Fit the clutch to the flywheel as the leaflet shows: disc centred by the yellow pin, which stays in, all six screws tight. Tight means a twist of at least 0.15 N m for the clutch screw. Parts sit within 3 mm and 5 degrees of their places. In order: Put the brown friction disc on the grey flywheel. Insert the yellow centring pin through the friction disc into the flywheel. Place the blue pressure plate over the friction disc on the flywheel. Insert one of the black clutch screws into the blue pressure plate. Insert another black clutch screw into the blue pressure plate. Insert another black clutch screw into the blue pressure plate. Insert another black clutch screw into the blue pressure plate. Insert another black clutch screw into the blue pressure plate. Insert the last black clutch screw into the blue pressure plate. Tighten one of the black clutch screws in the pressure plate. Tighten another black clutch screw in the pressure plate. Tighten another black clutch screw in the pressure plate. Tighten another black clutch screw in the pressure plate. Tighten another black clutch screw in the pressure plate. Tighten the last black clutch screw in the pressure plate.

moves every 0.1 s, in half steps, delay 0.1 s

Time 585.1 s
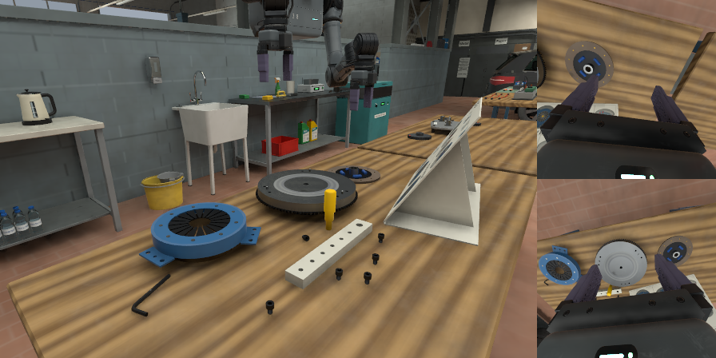C519 R508507491500600500568500573094e442408501 L587535542500600500568500573094e582508628

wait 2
Le516498498
Le528496497
Le528496497
Le521496496
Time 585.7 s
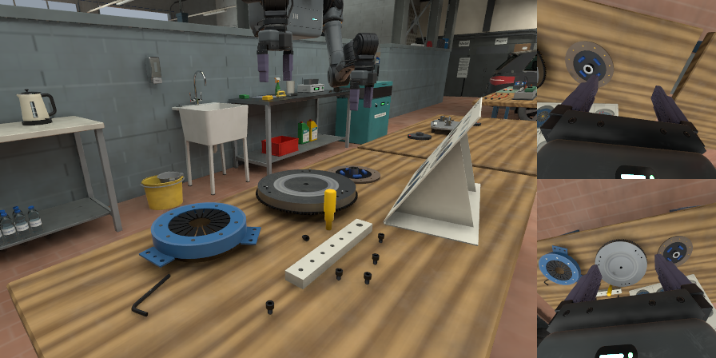C519 R508507491500600500568500573094e442408501 L587535542500600500568500574094e585508627

hold
hold
hold
B500498500
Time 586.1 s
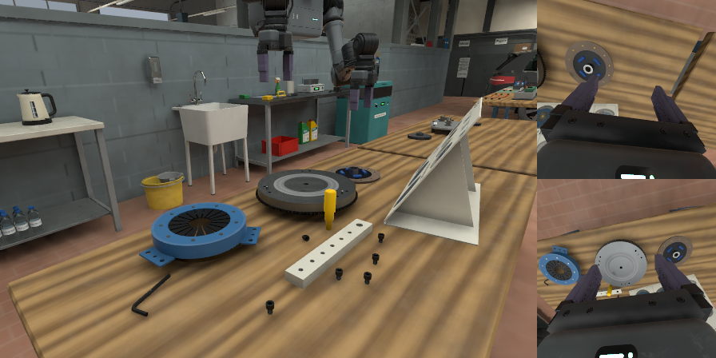C519 R508507491500600500568500573094e442408501 L587535542500600500568500573094e588507627

B500492499
B500484498
B500475497
B500466496
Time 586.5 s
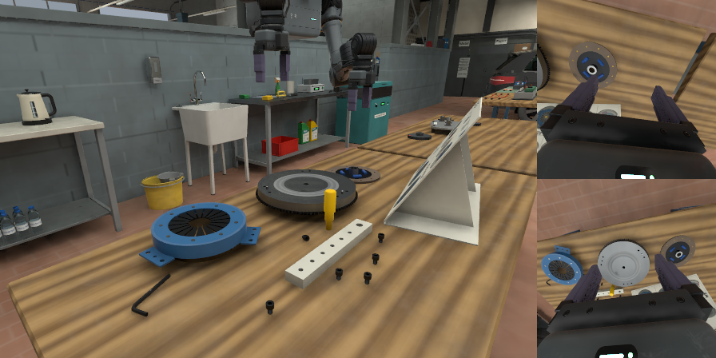C519 R505508487500600500568500573094e440408499 L584535538500600500568500573094e585507624

B500458495
B500452494
B501447493
B501442493
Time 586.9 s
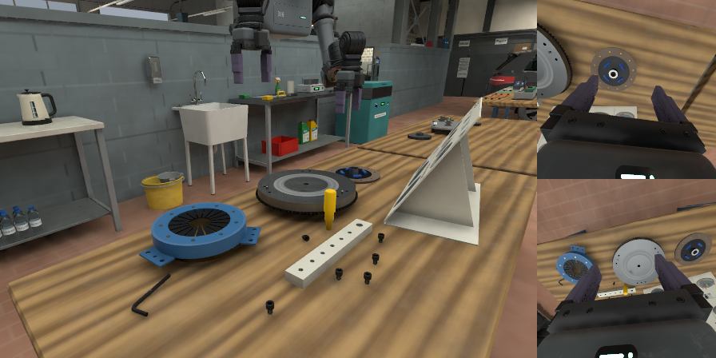C519 R489507474500600500569500572094e426408487 L569535523500600500569500572094e573507610

B502437493
B502434492
B502433491
B503432492
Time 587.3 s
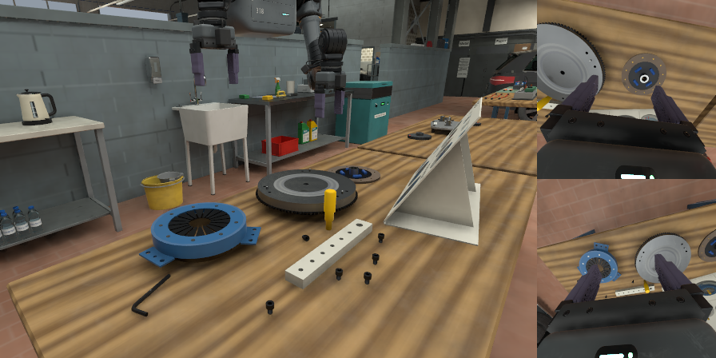C519 R467507453500600500571500570094e404408469 L548535501500600500571500570094e555507589

B503432492
B503433492
B503436492
B503439492
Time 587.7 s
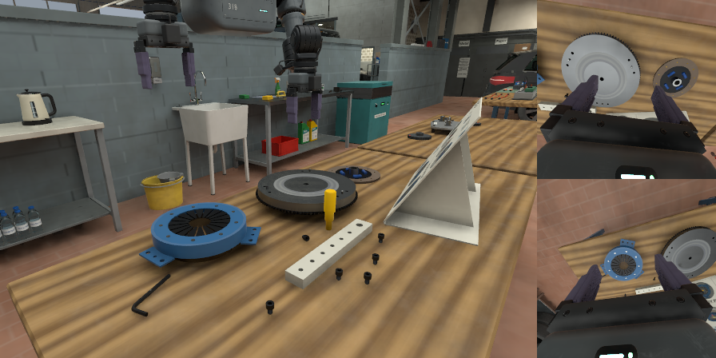C519 R446507434500600500573500569094e381408449 L528535480500600500573500569094e535507565

B503444493
B503449494
B502456495
B502463496
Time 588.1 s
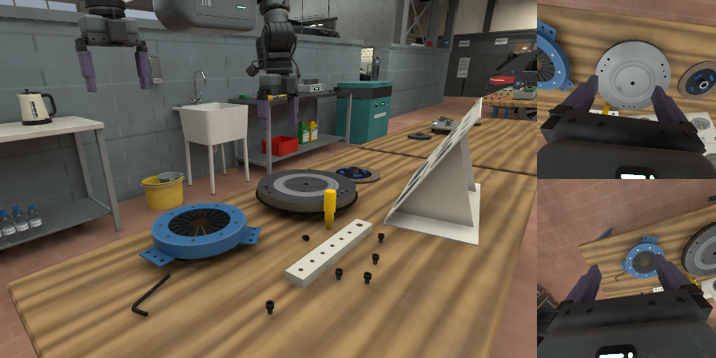C519 R426507417500600500574500567094e361408433 L509535461500600500574500567094e517507545

B502470496
B501479497
B501487498
hold
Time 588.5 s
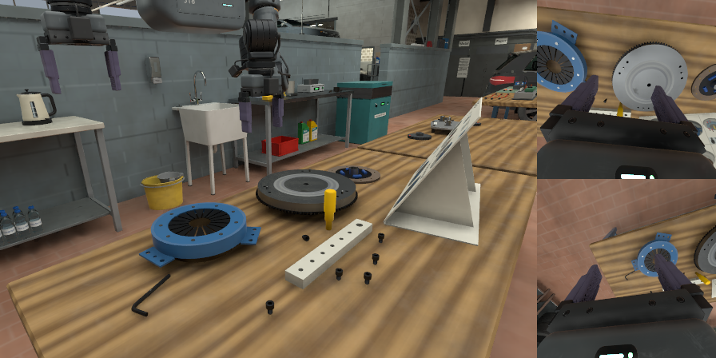C519 R414507407500600500575500566094e350408425 L497535450500600500575500566094e508507535

hold
hold
hold
hold
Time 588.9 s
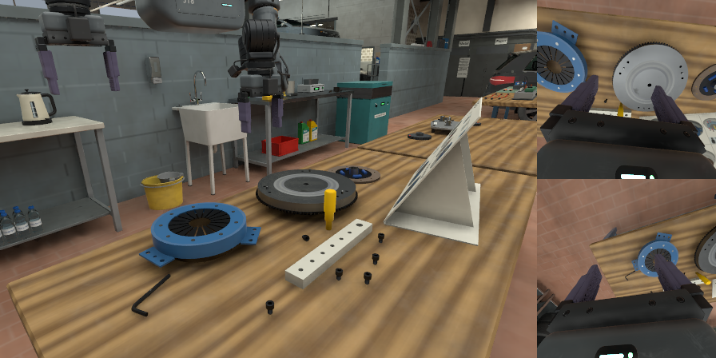C519 R414507407500600500575500566094e349408424 L498535450500600500575500566094e507507534

hold
L506500496497502497500
L521498487494508489500
L541496474488514477500
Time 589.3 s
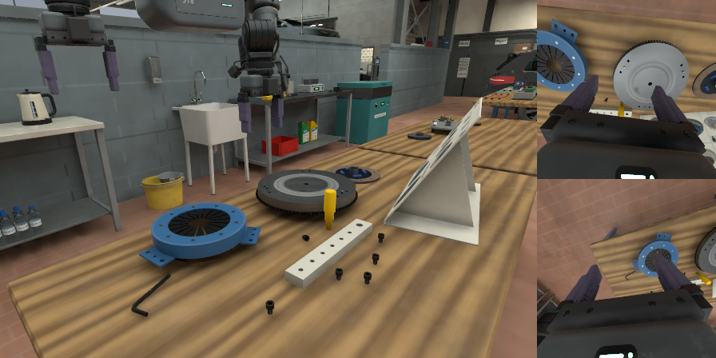C519 R414507407500600500575500566094e349408424 L498535449501600499575500566094e507507534

L560492462481522468500
L571486452477530462500e561488504
L577478442473538456500e572482505
L579472436471546451500e588472507
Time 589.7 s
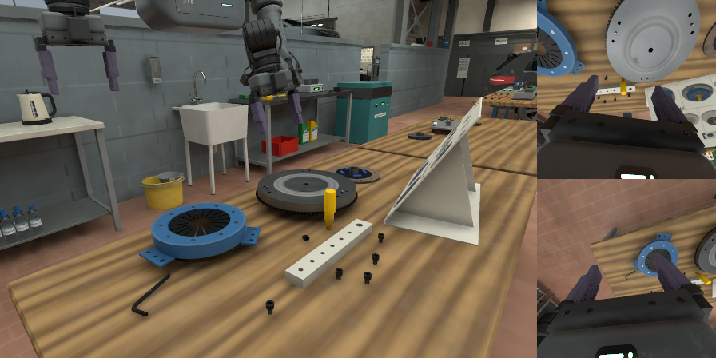C519 R414507407500600500575500566094e349408424 L510534441522596484584489553094e518505534

L577470437474554450500
L567474444477564451500
L559486458485570454500e611440521
L556502480496572459500e613426526
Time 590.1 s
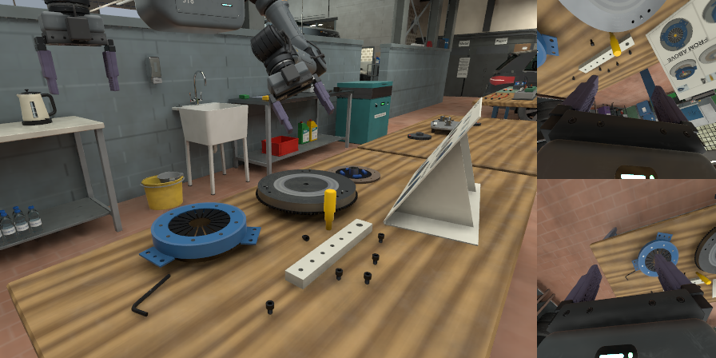C519 R414507407500600500575500566094e349408424 L528527426542575449590459515094e539497536

L557520509508570466500e607418535
L560540543519568476500e596414545
L572554581531560483500e588410553
L586560615541550491500e577406559
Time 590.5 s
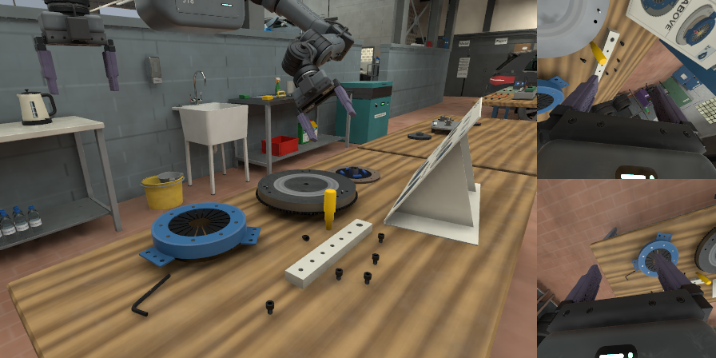C519 R414507407500600500575500566094e349408424 L541533431529571436573440467094e562479542

L591556643548540499500e562410563
L593546665554528506500e550414562
L584532675554516510500e538420560
L575516676551506513500e527430559
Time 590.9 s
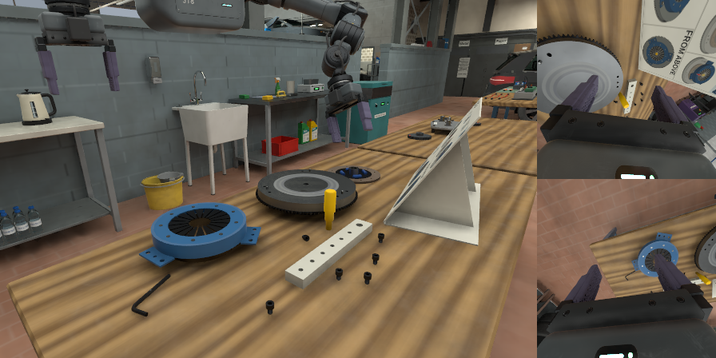C519 R414508407500600500575500566094e349408424 L561544463515590459559459431094e577460556

L560504665546500515500e518440555
L544494647539496515500e510452548
L531488622533492514500e506462537
L519490593526492511500e503474528
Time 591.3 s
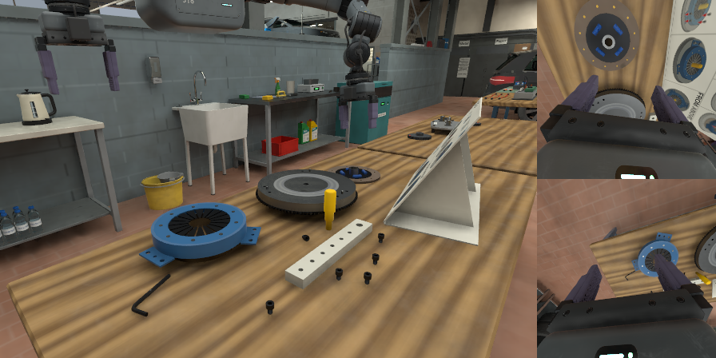C519 R414507407500600500575500566094e349408424 L573544497505599489563489423094e581446569

L510492559517496507500e502484516
L503496529509498504500
hold
hold
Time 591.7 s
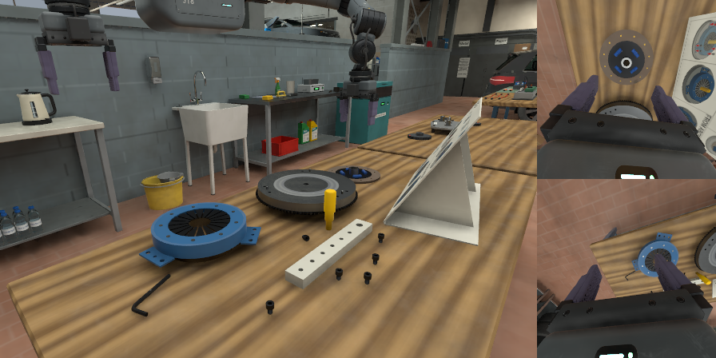C519 R414507407500600500575500566094e349408424 L575543508500600500565500424094e581442574

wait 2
R501502498501500498500
R503506499502500496500
R507510499504502495500e494520499
R510514496505502493500e490536498
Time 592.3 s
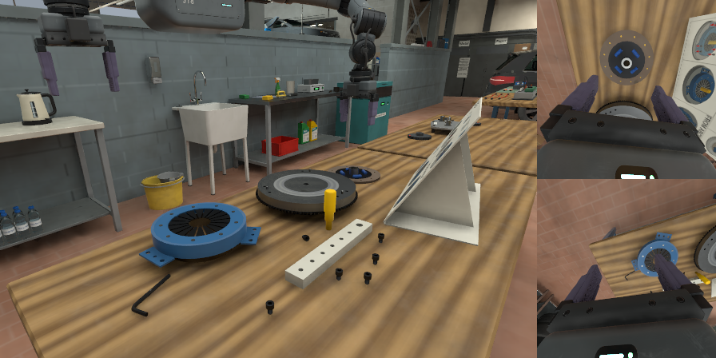C519 R414508406501600500575499566094e349409424 L575543508500600500565500424094e581442574

R515520495506502492500e490542498
R519524497509502489500e494546498 L500500500
R524530499510500487500e494554498
R531532498511500485500e493558497
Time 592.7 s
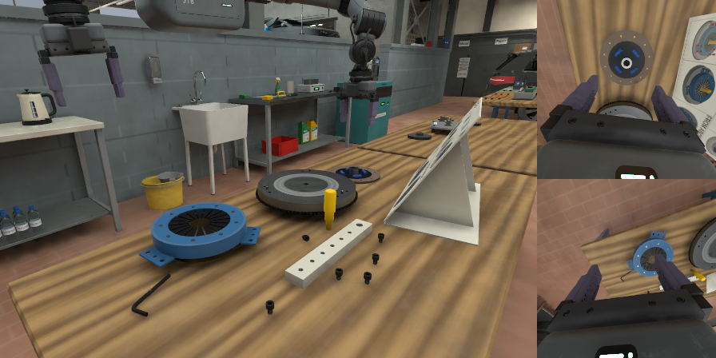C519 R416512406506600505576492565094e347418424 L575543508500600500565500424094e581442574

R540538502513498484500
R550542504514496482500
R560544508515494480500e518574488
R569546512513490479500e531572483
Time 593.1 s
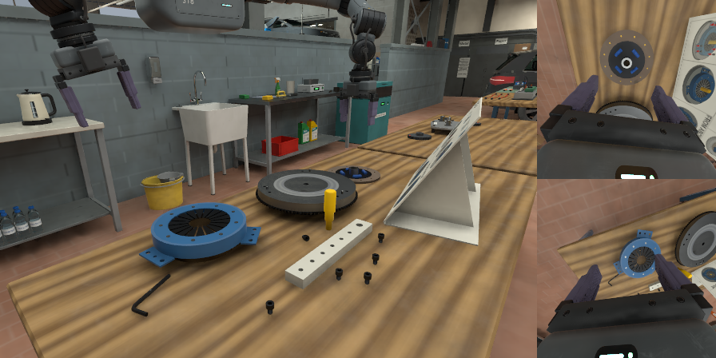C519 R426521406520597516572475564094e347433422 L575543508500600500565500424094e581442574

R582544516513486479500e541576480
R592546524513482479500e555578478
R601542528513478479500e567574476
R610536534510474481500e579564473
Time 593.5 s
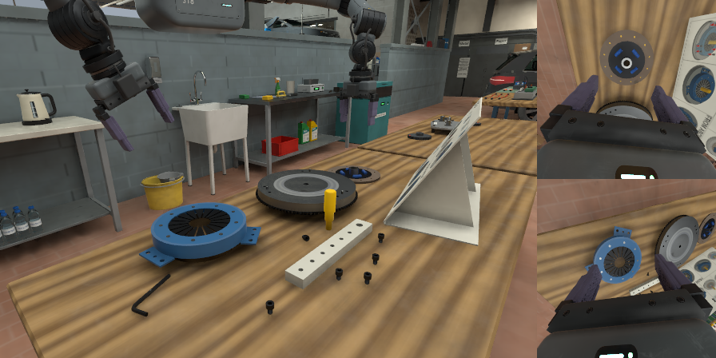C519 R443531410532590529560457567094e356450418 L575543508500600500565500424094e581442574

R615532536508470482500e593556470
R618526539504466484500e606544471
R618518544502464486500e614532472
R616512543497462486500e619518475
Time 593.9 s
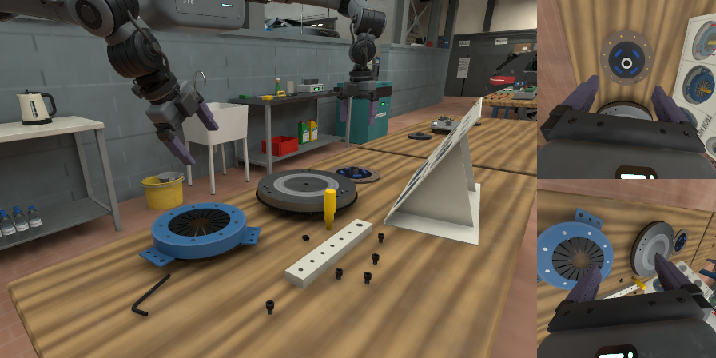C519 R465537416536584542540446574094e377463412 L575543508500600500565500424094e581442574

R611508541492460488500e624504479
R606502537489458491500e629488483
R600498530486456492500e628476489
R591494521481458494500e625464497
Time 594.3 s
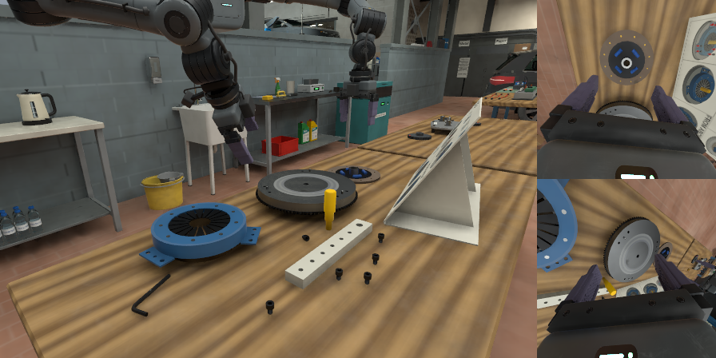C519 R494540427528582550506447584094e405464407 L575543508500600500565500424094e581442574

R582488511476458494500e618452503
R575486502474460495500e613446509
R567486491472462499500e605444519
R561484485471466501500e596442526
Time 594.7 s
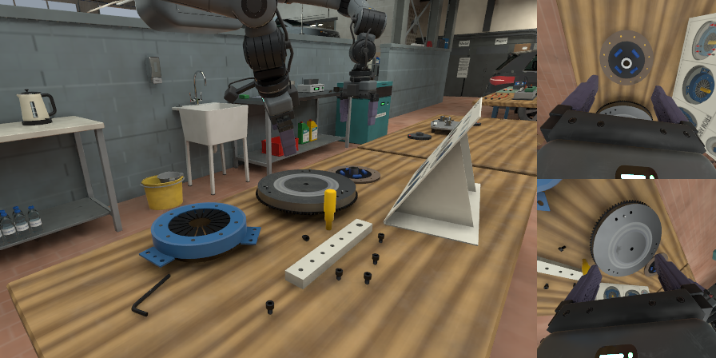C519 R513538429516589543476462589094e431454407 L575543508500600500565500424094e581442574

R553484477471468501500e585448530
R545484471473472502500e575452532
R540486467472476503500e569456536
R535488465475478502500e561464535
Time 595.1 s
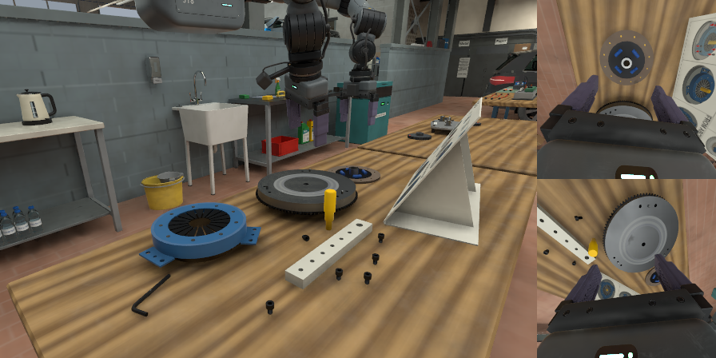C519 R525534424507596526454480586094e451442414 L575543508500600500565500424094e581442574

R529488467479480504500
R525488467480484502500
R523488471482486501500
R519490476486490503500
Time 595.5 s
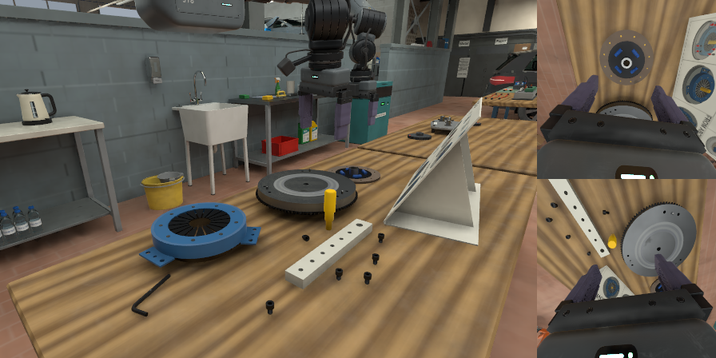C519 R532532417502599510441493581094e462436421 L575543508500600500565500424094e581442574

R516490483488492502500
R512492488491494501500
R507494490494496499500
hold
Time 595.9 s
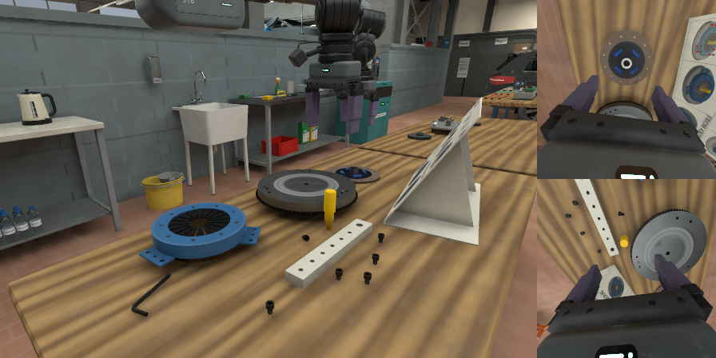C519 R535529412500600501436499577094e467434426 L575543508500600500565500424094e581442574

hold
hold
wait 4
R500502500 L500502500
R500512500e505504504 L500510500e501514503
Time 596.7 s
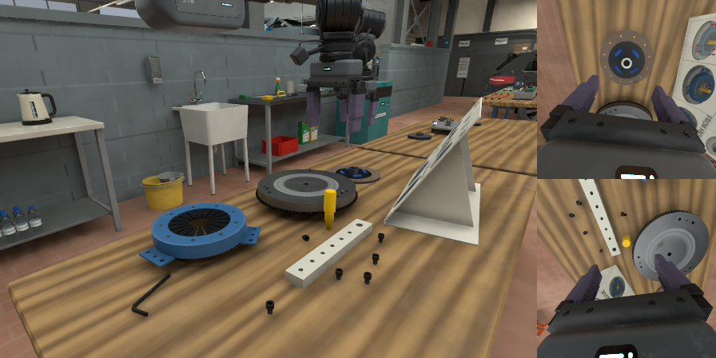C519 R535529412500600500435500576094e467434426 L575543508500600500565500424094e581442574

R502526501e505520504 L500526500e502524501
R499540502e503538503 L499542502e502538501
R500542500e503540503 L500542500e500540500
R500534500e503532503 L500534500e502532501
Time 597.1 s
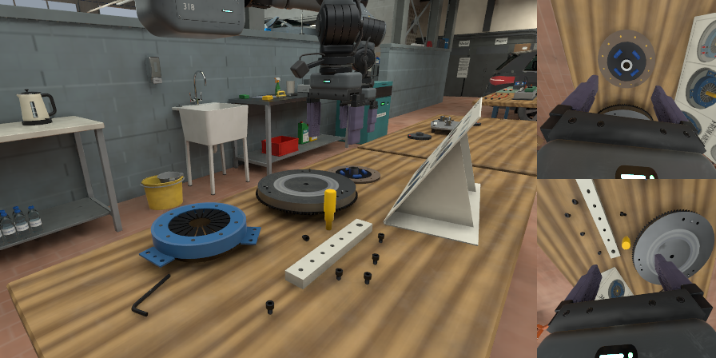C519 R535535412500600500435500576094e468439427 L575548508500600500565500424094e581447574

R500528500500500500500e500528500 L501526498e502526501
R500530500e500530500 L500530500e502530501
R500534500e502534501 L500534500e500534500
R500530500e500532500 L500530500e502532501
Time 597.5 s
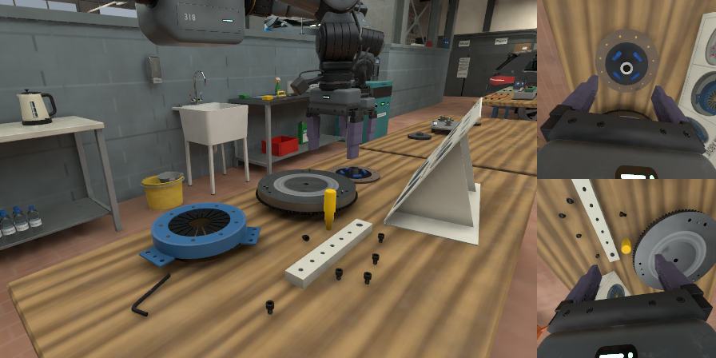C519 R535543412500600500435500576094e468446427 L575557508500600500565500424094e581454573

R500534500e500534500 L501534498e502534501
R501534498e500536500 L500536500e499536502
R500532500e500532500 L500532500e499532502
R500526500e500528500 L500526500e501528503
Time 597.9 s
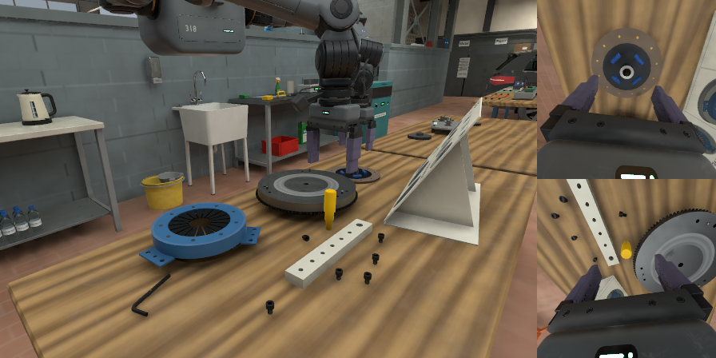C519 R535551412500600500435500576094e468453427 L575564508500600500565500424094e581462573

R500516500e499520497 L500516500e503524503
L500506500
hold
hold
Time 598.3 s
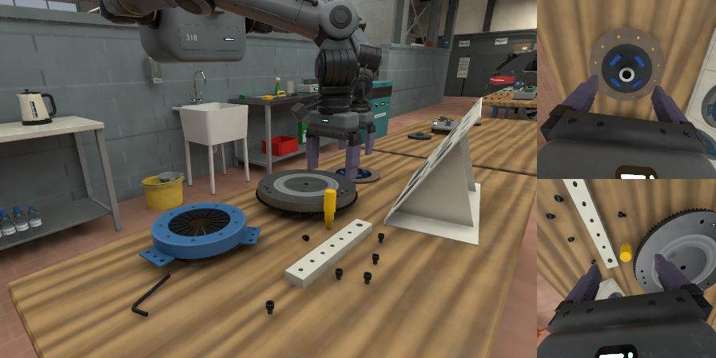C519 R535554412500600500435500576094e468458426 L575567508500600500565500424094e581467574

hold
R500504500500500500460 L499504502500500500460
R500510500500500500460 L500514500500500500460
R500518500500500500460 L500528500500498500460
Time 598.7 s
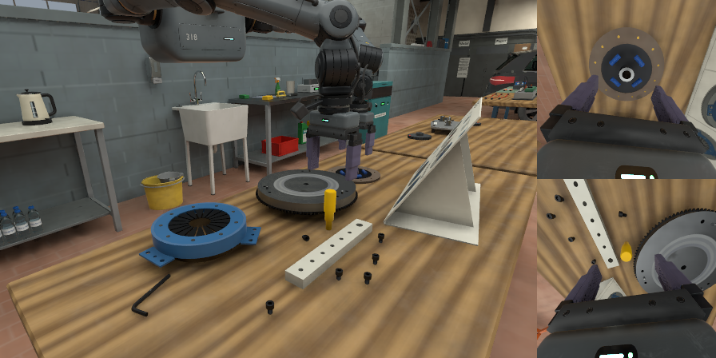C519 R535554412500600500435500576094e468458427 L575567508500600500565500424094e581467574

R500528500 L500542500
R500534500 L500548500498498499471
R500532500499500502466 L499544502
R500524500 L499534502499498502500
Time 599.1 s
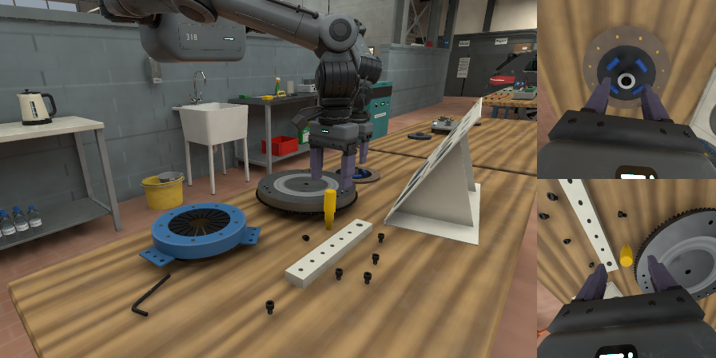C519 R535560412500600500435500576064e469461428 L575577508500600500567500425052e581471572

R500512500 L500518500
hold
L501500498
hold
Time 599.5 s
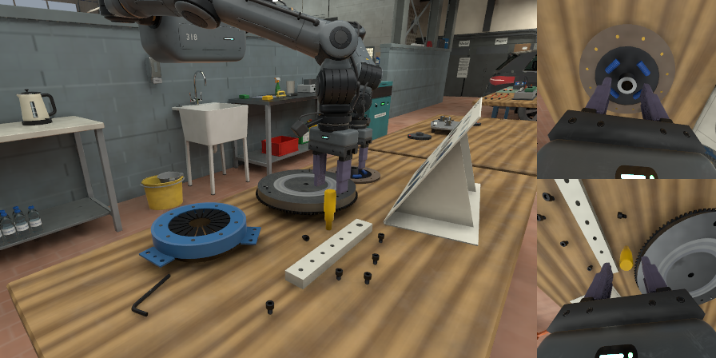C519 R535562412499600500435500576052e470464430 L575580508499600500567500426052e580473571

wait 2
R500506500 L500502500
R503510499 L500506500
R502518501 L500514500
R500524500 L500518500
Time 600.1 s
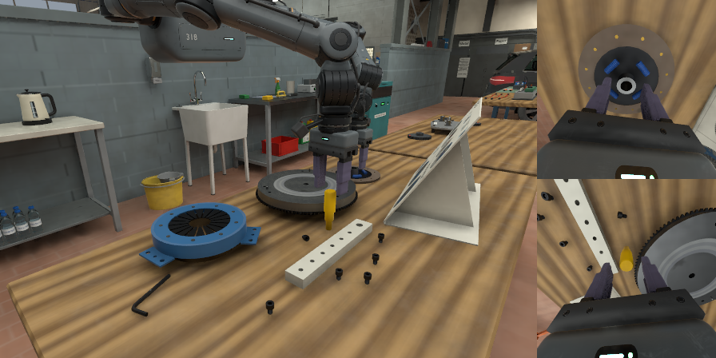C519 R535563412499600500435500576052e470465431 L575580508499600500567500426052e580473571

R500526500 L497518501
R500526500 L500516500
R500524500
R501516498 L500502500
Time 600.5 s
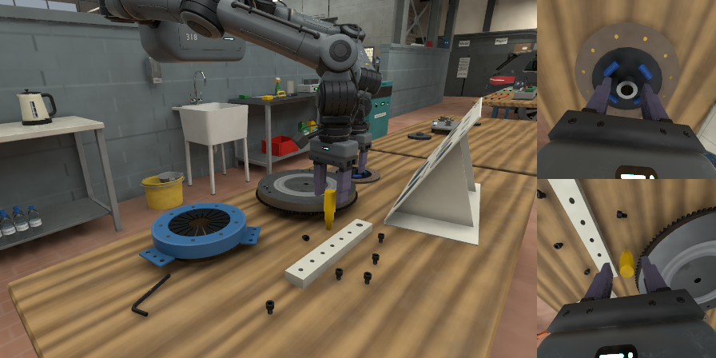C519 R536569412499600500435500576052e472469433 L575584508499600500567500426052e580475570

R500508500
hold
hold
hold
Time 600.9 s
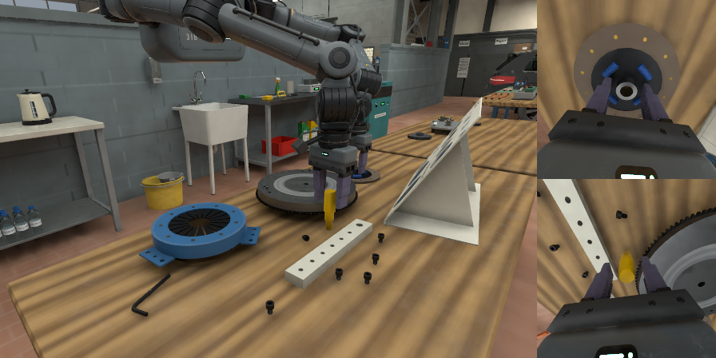C519 R536571412499600500435500576052e472470435 L575585508499600500567500426052e580475570

R500500500500500500460 L500500500500500500460
R500500500500500500460 L500500500500500500460
R500500500500500500460 L500500500500500500460
L500500500500500500460
R500500500500500500460 L500500500500500500467
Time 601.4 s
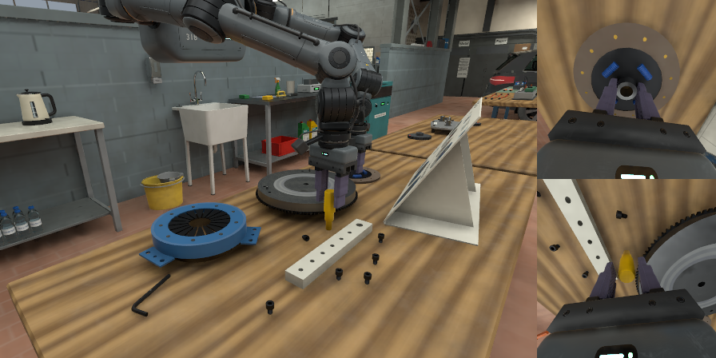C519 R536571412499600500435500576033e472470435 L575585508499600500567500426033e580475570

hold
hold
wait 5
R500490500 L500490500
R500478500 L500478500
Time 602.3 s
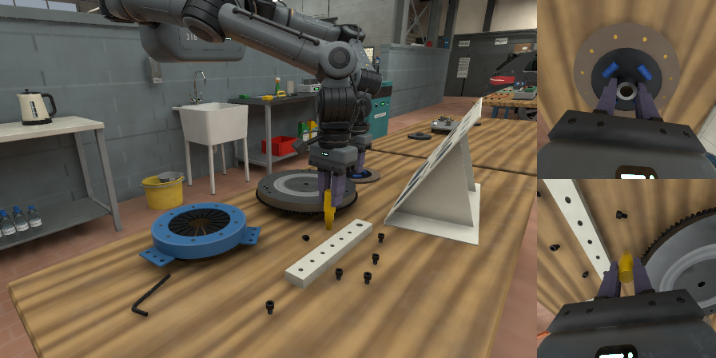C519 R535571412499600500435500576025e472470435 L575585508499600500567500426033e580475570

R503462499 L500456496
R503446499 L496440490e507470503
R501432498 L481430474
R499426497 L466432457
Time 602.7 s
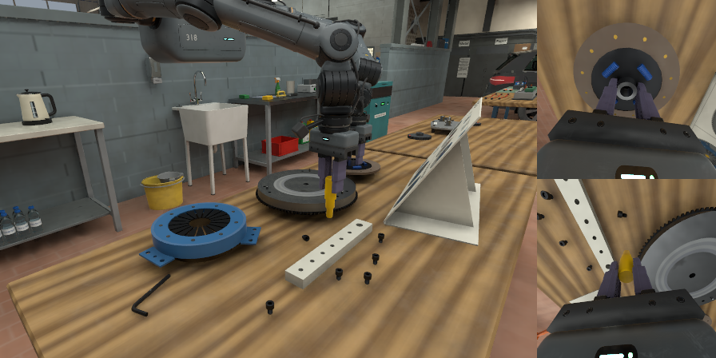C519 R536561412500600500435500576025e470465430 L574575507500600500567500426033e581471571

R500430496 L449442437
R502442496 L436452425e500492424
R502460496 L430458418e497476405
R502476496 L429464416e491466394
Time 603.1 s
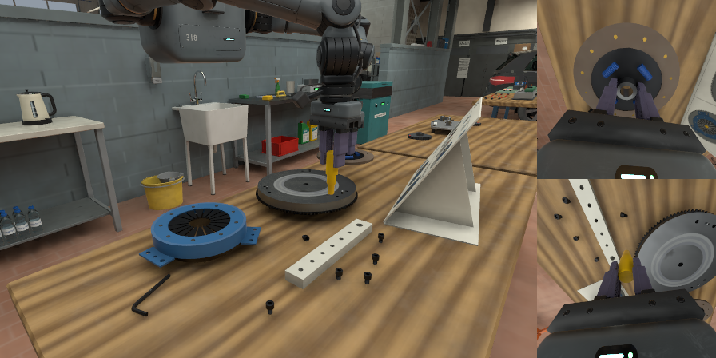C519 R536547411500600500435500576025e468456426 L561563493499600500567500426033e581468561

R501488498 L429476416e481474392
L427488417500500500500e471492394
L427504417e461510397
R500502500 L427514417e455518402
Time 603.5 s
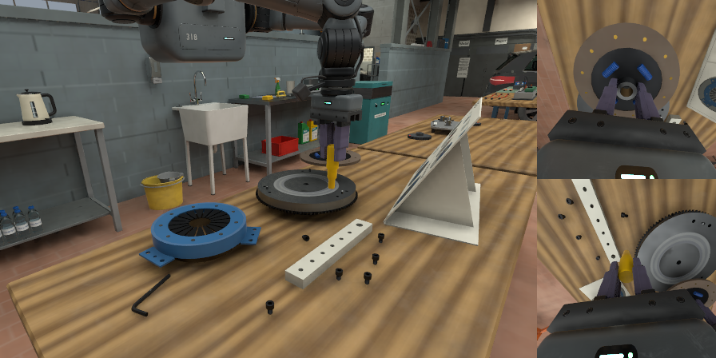C519 R536545411499600500435500576025e468453426 L545560475500600500567500426033e577463537

L430520420e448522408
L436524425e446522418
L449528441e451524436
L465528459e462520456
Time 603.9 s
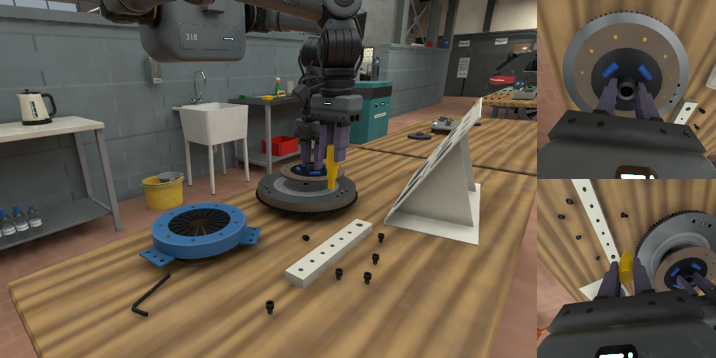C519 R536545411499600500435500576025e468453426 L530566458500600500567500426033e566468517

L484524480
L497518492
L501510498
L500504500
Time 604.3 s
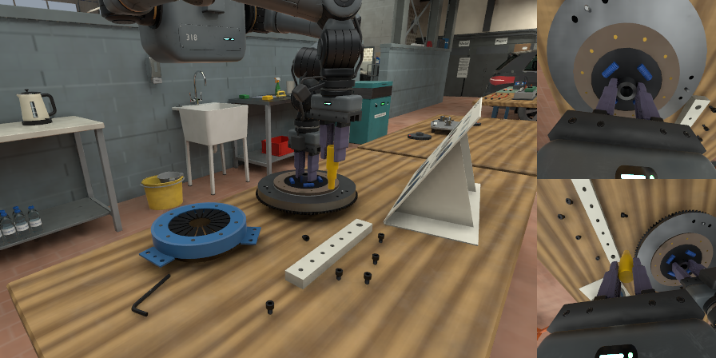C519 R536545411499600500435500576025e468454426 L527571454500600500567500426033e560472512

L500500500
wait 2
L500504500501500498514
L500504500501500498513
hold
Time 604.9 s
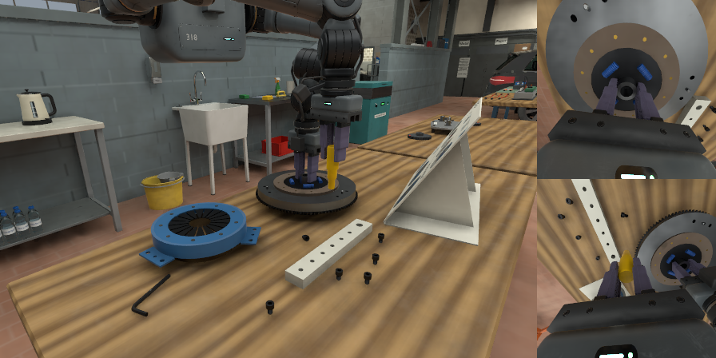C519 R536545411499600500435500576025e468454426 L527572454500600500567500426033e560473511

hold
hold
hold
hold
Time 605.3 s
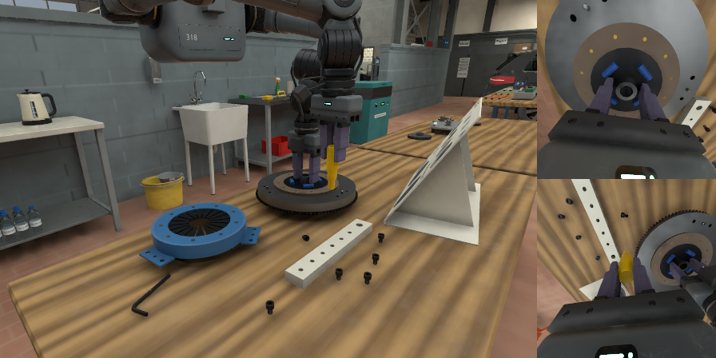C519 R536545411499600500435500576025e468454426 L527572454500600500567500426046e560473511

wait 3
L502500501
hold
hold
L502490501
L501476503
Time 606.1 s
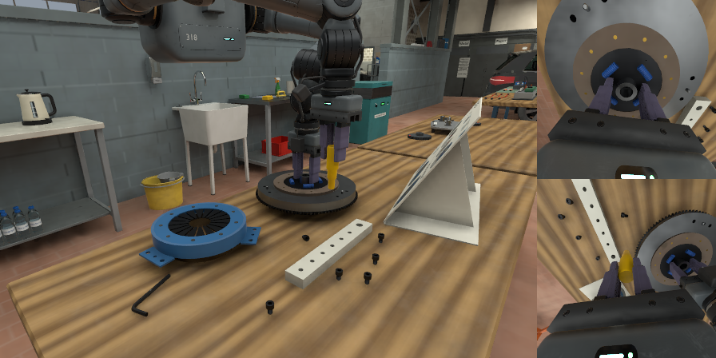C519 R536545411499600500435500576025e468454426 L527572454500600500567500426046e560473511

R498498510 L501458507500498500500
R495496526 L502444516500494500500e519456510
R490492548 L507442540500484500500e532442527
R488488569e481474483 L513450566500476500500e540440545
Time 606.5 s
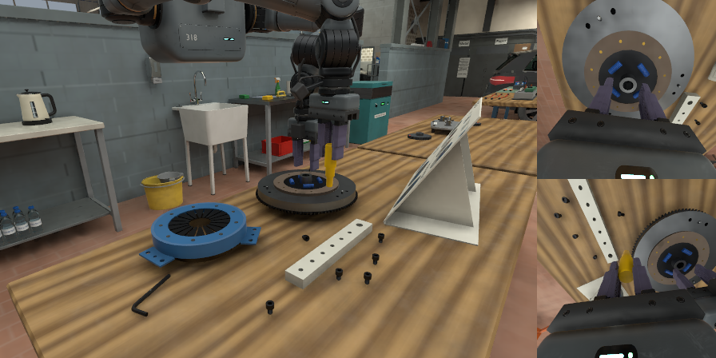C519 R535545413499600500435500576025e467453425 L527564456500600500569500427046e563467513

R482488588e486468487 L518468595502466501500e548460566
R477490599e491476492 L521480613502458501500e552484587
R478494602e499474502 L523490620500456500500e550478597
R479498600e507480509 L523496620500456500500e541474598
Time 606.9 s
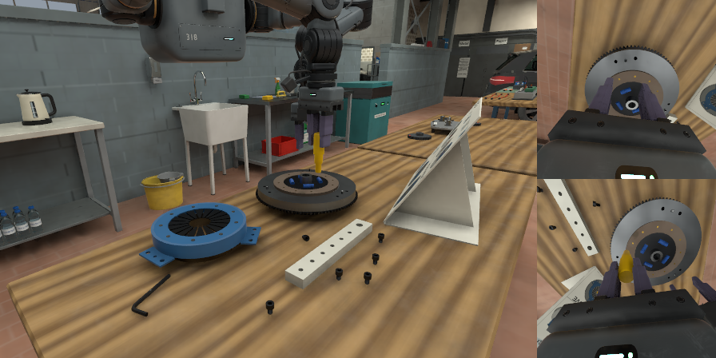C519 R531542434500600499435500576025e463448422 L532555478501600500587499451046e573458527

R482508588e509500508 L518500610502460501500e531490589
R486518568e509512508 L515502593502466501500e522502586
R490526544 L511502566502476501500e515502563
R495530522 L507502540500484500500
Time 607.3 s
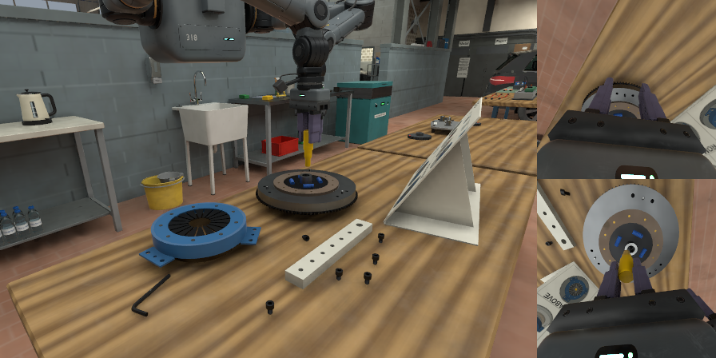C519 R528544451500600500435500576025e465447424 L535555499500600500597499475046e581456547

R497530507 L504500517
R499530502
R500530500 L501500498
R501530498
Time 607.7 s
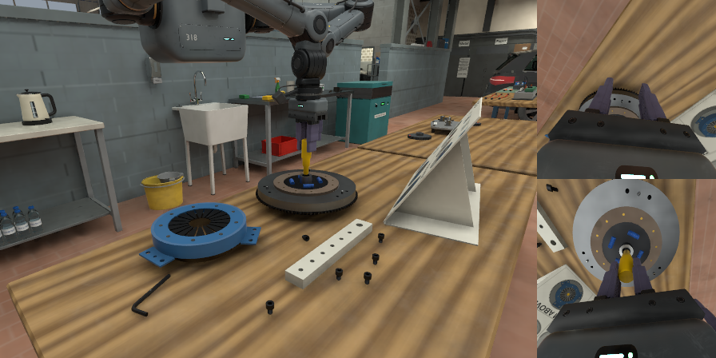C519 R527551454499600500435500576025e467451425 L536555504500600500598500482046e582456553

R501528498501500498500
R500528500
R500528500
R500528500
